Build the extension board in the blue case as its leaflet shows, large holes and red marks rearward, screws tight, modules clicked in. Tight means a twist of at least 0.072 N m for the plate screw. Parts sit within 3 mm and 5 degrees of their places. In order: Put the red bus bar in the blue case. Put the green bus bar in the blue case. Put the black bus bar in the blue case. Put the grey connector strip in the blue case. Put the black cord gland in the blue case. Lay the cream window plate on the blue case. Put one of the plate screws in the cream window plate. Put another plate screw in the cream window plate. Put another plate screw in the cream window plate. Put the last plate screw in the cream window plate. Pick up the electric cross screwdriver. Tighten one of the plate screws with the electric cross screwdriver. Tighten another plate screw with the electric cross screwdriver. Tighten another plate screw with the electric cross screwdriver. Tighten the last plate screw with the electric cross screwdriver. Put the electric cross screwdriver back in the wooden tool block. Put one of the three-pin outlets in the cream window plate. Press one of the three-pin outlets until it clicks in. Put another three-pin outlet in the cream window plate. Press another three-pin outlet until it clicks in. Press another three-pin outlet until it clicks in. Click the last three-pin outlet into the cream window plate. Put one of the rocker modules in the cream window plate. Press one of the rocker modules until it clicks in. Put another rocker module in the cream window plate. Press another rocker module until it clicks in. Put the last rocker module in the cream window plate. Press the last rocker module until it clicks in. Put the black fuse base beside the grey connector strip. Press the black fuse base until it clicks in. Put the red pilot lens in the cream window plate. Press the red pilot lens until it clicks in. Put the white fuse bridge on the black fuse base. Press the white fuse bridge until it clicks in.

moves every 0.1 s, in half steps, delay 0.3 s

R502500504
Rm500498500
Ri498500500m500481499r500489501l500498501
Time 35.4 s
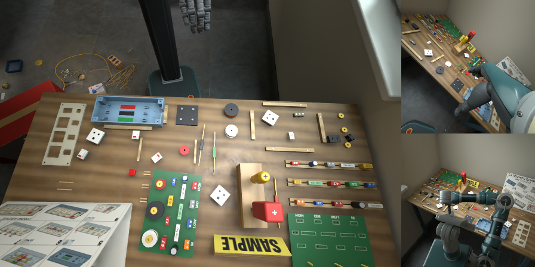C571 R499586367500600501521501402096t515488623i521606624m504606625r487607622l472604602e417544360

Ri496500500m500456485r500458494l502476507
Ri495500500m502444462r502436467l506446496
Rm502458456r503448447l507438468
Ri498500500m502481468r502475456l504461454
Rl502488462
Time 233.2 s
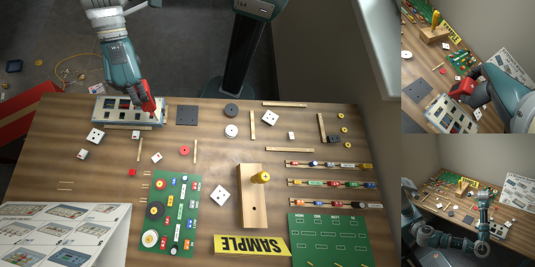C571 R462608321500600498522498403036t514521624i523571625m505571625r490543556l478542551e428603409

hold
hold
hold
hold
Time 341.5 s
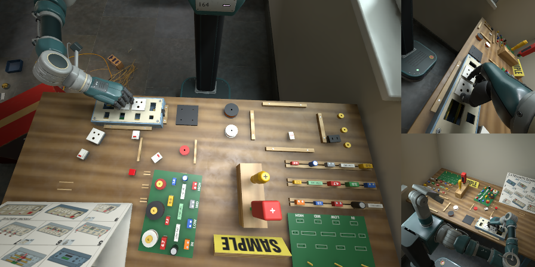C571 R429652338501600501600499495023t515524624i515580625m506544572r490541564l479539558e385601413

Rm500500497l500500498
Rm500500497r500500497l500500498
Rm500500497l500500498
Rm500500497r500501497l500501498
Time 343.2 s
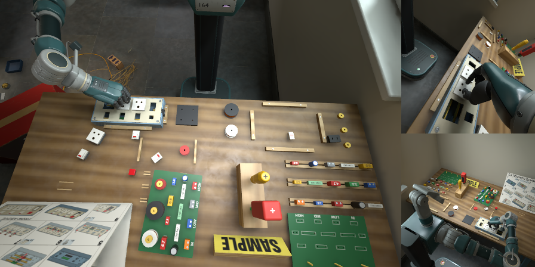C571 R428651337499600501600501495001t516538622i516563624m507544565r490542558l478541552e385600413

Rt500505500i500495500
Rt500505500i500495500
Rt500505500i501494500
Rt500505500i501494500
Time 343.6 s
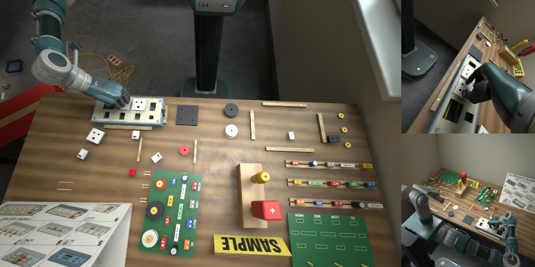C571 R428651337499600501600501495004t515535625i515564626m507544574r490541566l479539560e385600413

Rt500505500i501495500
Rt500503500i500494500
Ri500494500
Rt500503499i500496499m500500499
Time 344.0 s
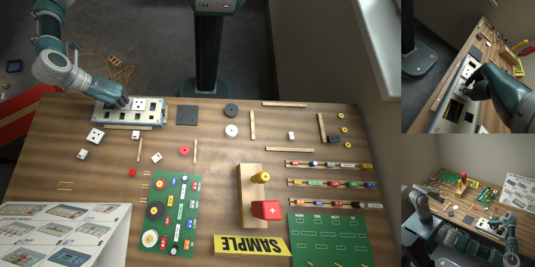C571 R428651337499600501600501495000t515541625i516557626m507544575r490541566l479539560e385600413

Rt500498499i500502499
Rt500484500i499516500
Rt500474500i499524500
Rt500474500i499524500m500500501
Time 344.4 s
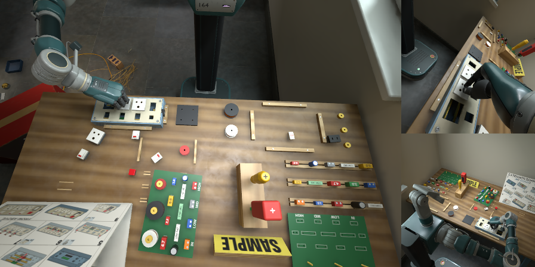C571 R428651337499600501600501495000t515542625i516554626m507544574r490541566l479539560e385600413

hold
hold
hold
hold
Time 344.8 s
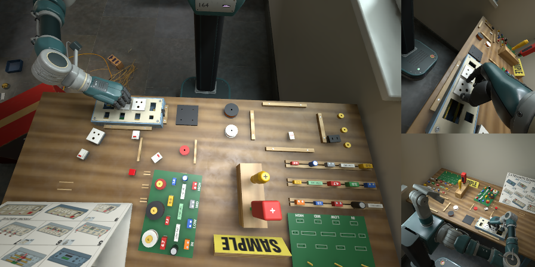C571 R428651337499600501600501495029t515517625i515578626m507544574r490541566l479539560e385600413

hold
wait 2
R501496502500508500500
R501492502500518500500
R501494502498530501500
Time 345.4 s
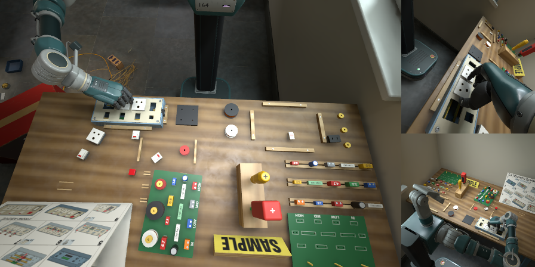C571 R428651337499600501600501495035t515513625i515581626m507544575r490541566l479539560e385600413

R503498501498540501500
R503500501498546501500
R503498501499546498500
R503498501499546498500
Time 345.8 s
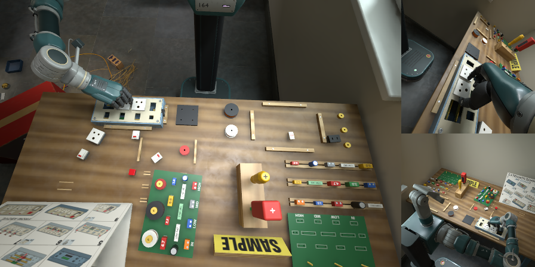C571 R428650337499600501597501475035t515513625i515581626m507544575r490541566l479539560e384594417

R503500501497546499500
R503500501498546501500
R502500504498546501500
R501500502499546498500
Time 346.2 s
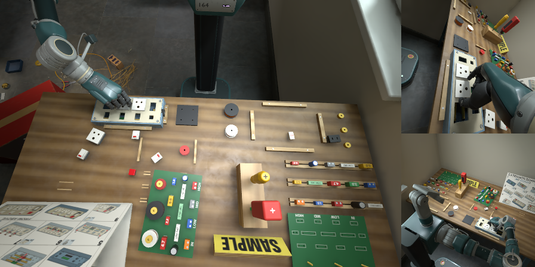C571 R428650337500600501585501448035t515513625i515581626m507544575r490541566l479539560e384581423

R501500502499546498500
R503502501500546500500
R505500502498546501500
R505500502498546501500
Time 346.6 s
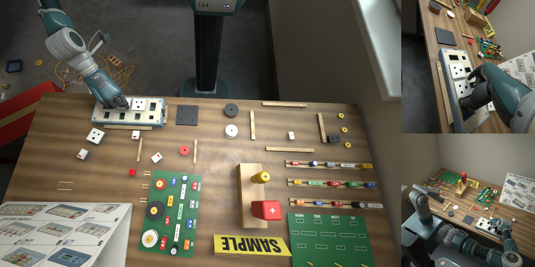C571 R428651337500600501560501420035t515513625i515581626m507544575r490541566l479539560e385571426

R505500502499546498500
R503500501499546498500
R503500501499546498500
R503500501500544500500
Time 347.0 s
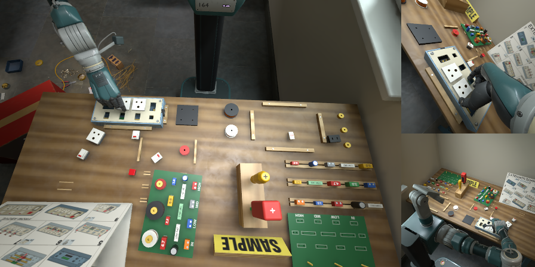C571 R428651338499600500535501406035t515513625i515581626m507544575r490541566l479539560e386567426

R503502501500538500500
R502508499500526500500
R503516501498512501500t500505500i500497500
R503514501498504501500t500507500i500495500
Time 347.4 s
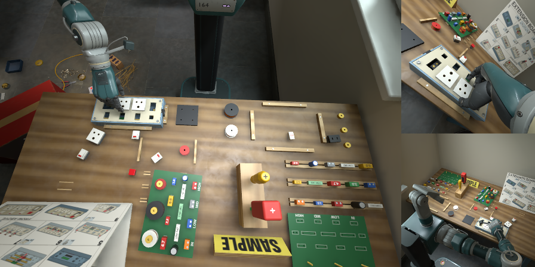C571 R429652338500600500501500400035t515513625i515581626m507544575r490541566l479539560e385573426

hold
Rt500500499i500495500
Rt500502500i500497500
Rt501506499i501493499m500500498r500500499l500500499
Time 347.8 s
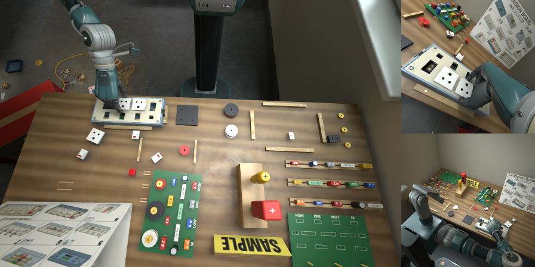C571 R429654338500600500495500400029t515517625i515578626m507544575r490541566l479539560e384576425

Rt501512499i501490498m500500497r500500497l501500497
Rt501513498i501489498
Rt501513498i501488498m500500497r500500497
Rm500500497r500500497l501500497
Rm500500497
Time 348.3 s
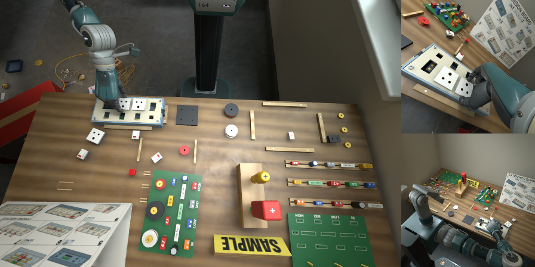C571 R428654337500600500495500400028t515517624i515576625m507544572r490541564l479539557e384576425

Rt500512498m500500497r500500497
Rm500500497r500500497l500500498
hold
R501494502m500500497r500501497l500501498
R501490502
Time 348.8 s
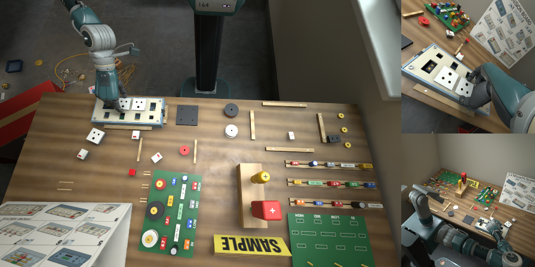C571 R429654337500600500495500400028t515517624i515576625m507544568r490540560l480539555e384576425

Rm500500497l500501499
R503498501t500506500i500495500m500501499r499502499l500501500
Rt501505499i501494499
Rt501507499i501493499l500501500
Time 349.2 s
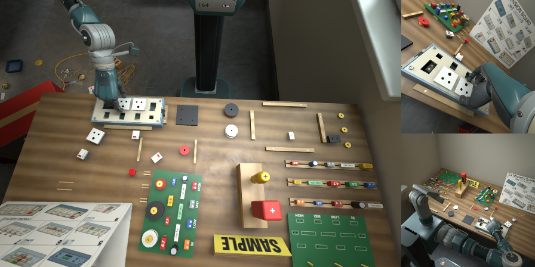C571 R428653337500600499495499400019t515523623i516570625m507544564r491541557l479540552e385574425

Rt501508498i501492498
Rt501508499m500500499l500501499
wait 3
Rt500503499i500497499m500499502r500499502l500499501
Rt500495500i500505500m500499507r500498504l501497503
Rt500490501i500511501m500500508r500498508l501498507
Rt500488501i500512501m500501507
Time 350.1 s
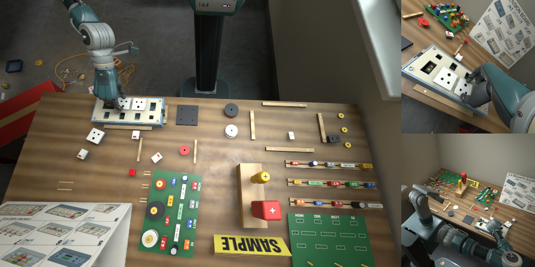C571 R428653337500600500495500400019t515523624i515570625m507545563r490543557l478542551e385575425

Rt500488501i499507501m500500505
R503498501500500500500t500494500r500500502l500500502
Rt500499500r500500502
Rt500501500
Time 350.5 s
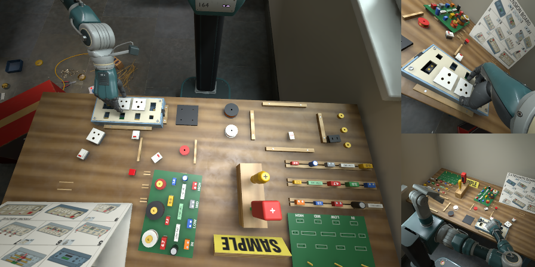C571 R428653337500600500495500400035t515513625i515581626m507544572r490541564l479539558e385575425

hold
hold
R500484500500498500500
R499470498500494500500
R489470488500482500500
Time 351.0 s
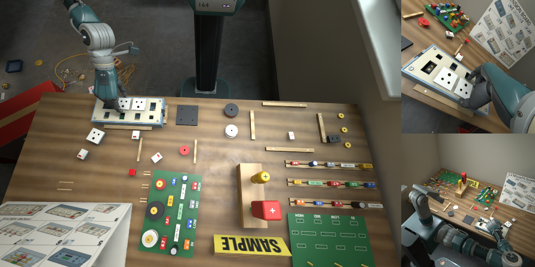C571 R429653337500600500495500400036t515512625i514581626m507544574r490540566l479539559e385575425

R480482474500466500500t500498500i500503500
R469492462501456502500
R466498457501452502500
R464500456498448501500
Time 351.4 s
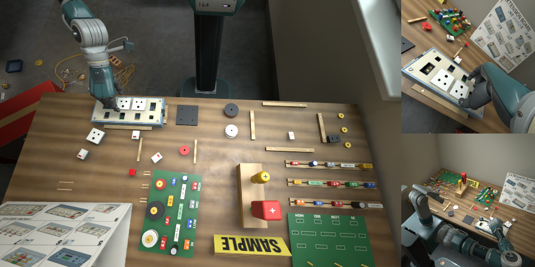C571 R425648334500600500512500401037t515511625i514583626m507544574r490540566l479539559e385570426

R463502454498446501500
R462502452498442501500
R461506450500436500500
R456512444501430502500
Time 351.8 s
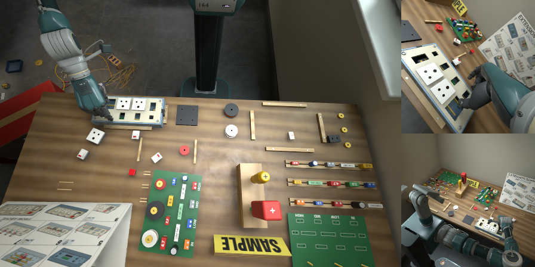C571 R418648325500600500543500410039t515510625i514584626m507544574r490540566l479539559e384580422

R456518441501428502500
R465520449501436502500
R477522464501452502500
R486526482499472503500
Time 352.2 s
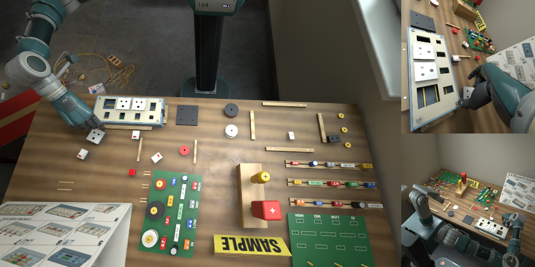C571 R407651311501600500584499445039t515510625i514584626m507544574r490540566l479539559e388611405

R493526495499488503500
R498516501
R501504502
R501498502501500502500
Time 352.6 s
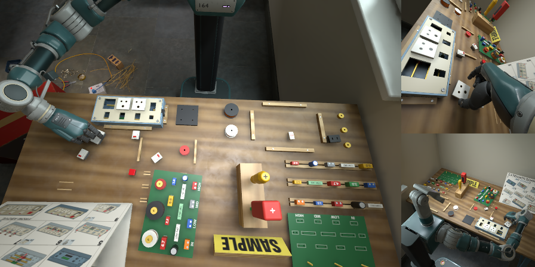C571 R405655307501600500592499461039t515510625i514584626m507544574r490540566l479539559e394617393

hold
hold
hold
hold
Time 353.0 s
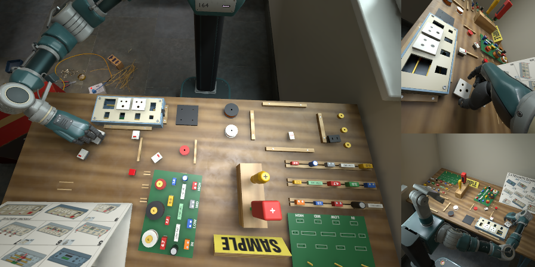C571 R404656307500600500592500461039t515510625i514584626m507544574r490540566l479539559e394617392

hold
R503506501
R502516499
R502520499
R501518502
R501510502
hold
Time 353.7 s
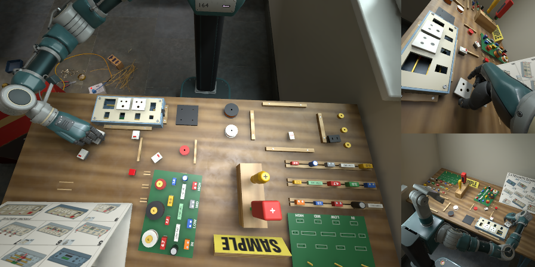C571 R404659307500600500592500461039t515510625i514584626m507544574r490540566l479539559e395618392

hold
R504500503t500502500
Rt500505500i500498500
hold
hold
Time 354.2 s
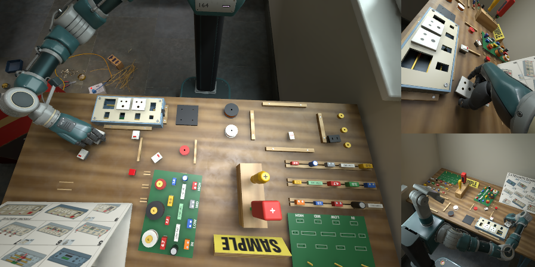C571 R404660307500600500592500461039t515510625i514584626m507544574r490540566l479539559e395619392

Rt500503500i500497500
Rt500503500i500496500
Rt500504500
Ri501494500
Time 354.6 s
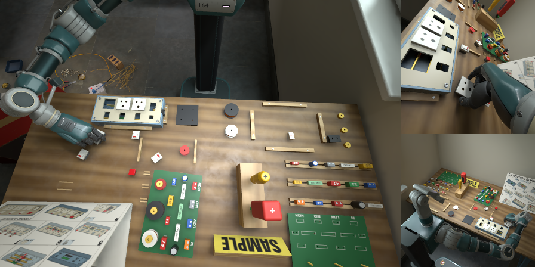C571 R404660307500600500592500461033t515515625i514582626m507544574r490540566l479539559e395619392

Rt501500500i501493500
Rt501504499i501494499r500500499
Rt501512498i501490498m500500498r500500497l500500498
Rt501520496i501485496m500500497l501500497
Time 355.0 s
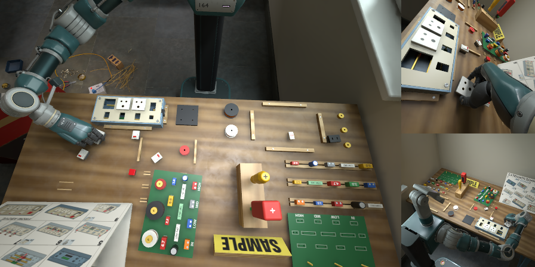C571 R404660307500600500592500461029t515516625i515578626m507544574r490540566l479539559e395619392

Ri502484497m500500497r500500497
Rt501519497i502482497m500500497r500500497l501501497
Rm500500497
Rm500500497r500500497l500500498
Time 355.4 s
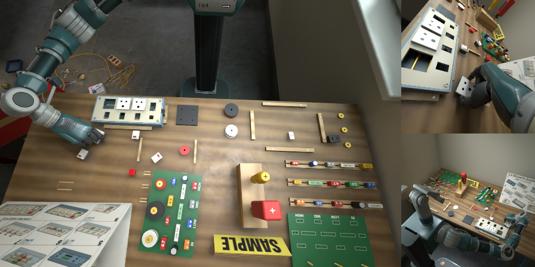C571 R404660307500600500592500461027t515518624i515577625m507544571r490540563l479539557e395619392

Rm500500497r500500497l500500498
R503494501
R504482503t501518496m500500497r500501497l500501498
R503466505
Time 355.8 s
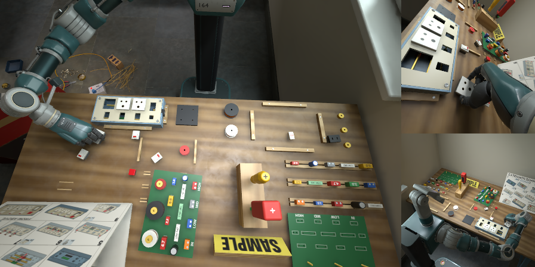C571 R404660307500600500592500461027t515518625i515577626m507544567r490540559l479540554e395619392

R506452520498496501500m500500497l500501498e486478512
R512446537498490501500e480472526
R520448562500480500500m500501498r500501499l500501499
R526456581500474500500
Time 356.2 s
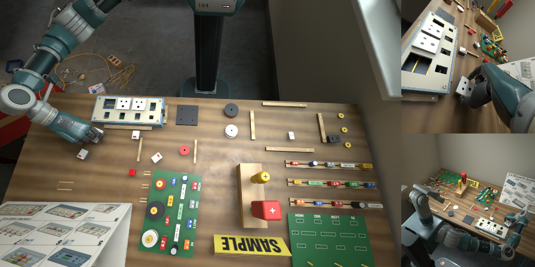C571 R405655308500600500593500462027t515519624i515577626m507544565r490541557l478541552e393616393

R531468594500470500500
R530480597500468500500r500501499
R525492584500472500500
R521500563500480500500
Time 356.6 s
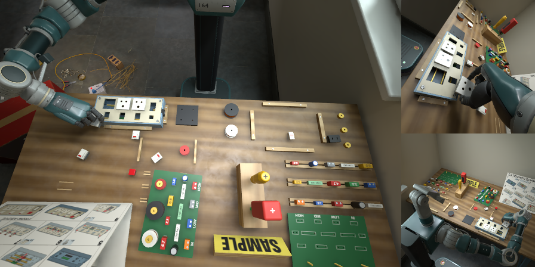C571 R409646323499600499598501478027t515519624i515577626m507545563r490542556l478542551e388609405

R514514540502488499500
R508522520502494499500
R504518507
hold
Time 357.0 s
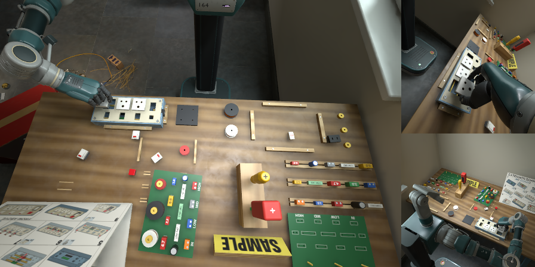C571 R413646337499600499600501494027t515519624i515577626m507545563r490543556l478542551e385599416

hold
hold
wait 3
R504506503
R505514502502500499500
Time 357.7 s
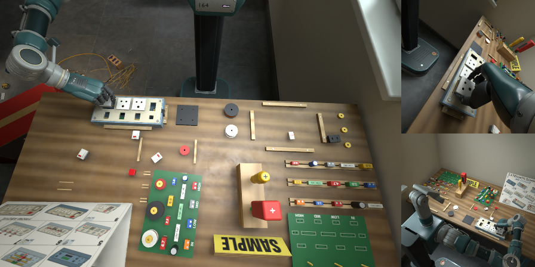C571 R414648338499600500600501495027t515519624i515577626m507545563r490543556l478542551e385599416

R504520500
R503518501
hold
R504502503
hold
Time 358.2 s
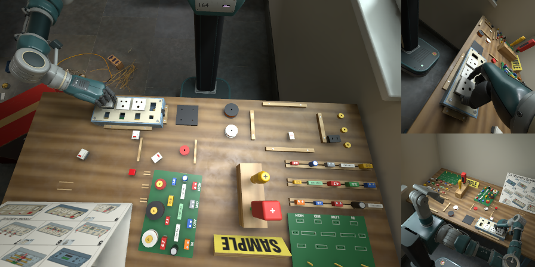C571 R414652338500600501600500495027t515519624i515577626m507545563r490543556l478542551e385601415

hold
R501498502t503523495i502478495
Rt502522495i502479495m500500501
Rt501507499i501493499m500500501
Rt500499500i501501500m500500499
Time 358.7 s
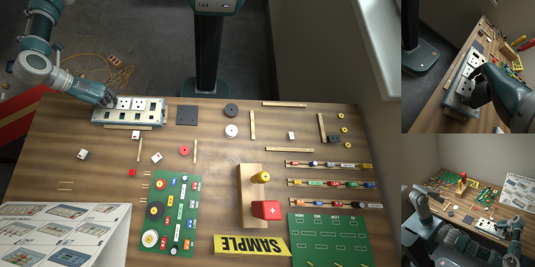C571 R414652338500600501600500495028t515518624i515576626m507545563r490543556l478542551e385601415

Rt499498500i500501500m500500499
R504498503t500498500i500502500
Rt500498500i500503500
Rt500497500i500505500
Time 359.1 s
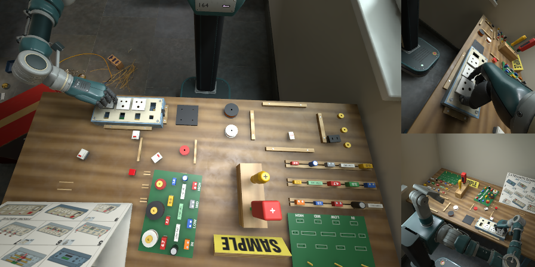C571 R414652338500600501600500495030t515517624i515577625m507545563r490543556l478542551e385601415

Ri500506500
Ri500506500
Ri500507500
R504496503i500508500
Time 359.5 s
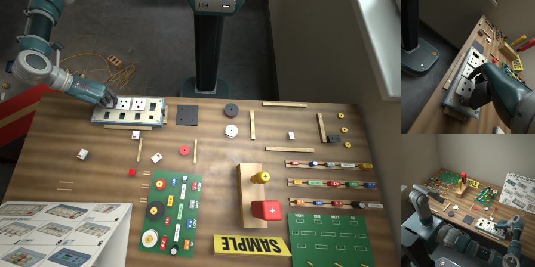C571 R414652338500600501600500494033t515514624i515578625m507545562r490543556l478542551e385601416

R504484503
R505472502500502500500i500508500
R507474496500514500500i500501500m500499504r500499502l500499502
R508486494500526500500i500496500m500498507r500499504l500499503
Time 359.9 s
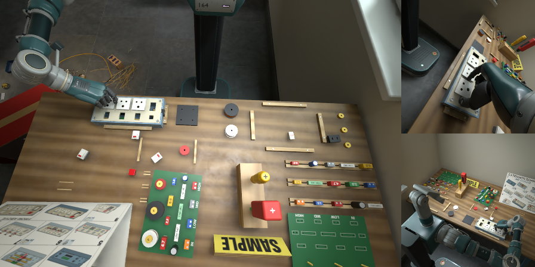C571 R414651338500600501600500494036t515513624i515583625m507545562r490543556l478542551e385600416

R511494490500540500500i500495500m500498508r500497505l501498506
R516496487498550501500m500500506r500499506l500499504
R517496485498554501500m500501505l500500503
R517498485497554499500r500500504l500500502
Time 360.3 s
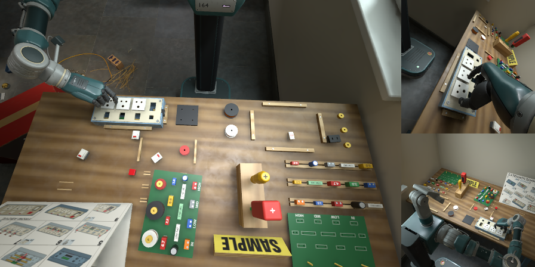C571 R416648336500600501596500473035t515512624i515582625m507543570r490540560l478540555e384594418

R517498485497554499500e504436516
R516500487497552499500r500500502
R512502489497540499500l501500501
R510510493498526501500
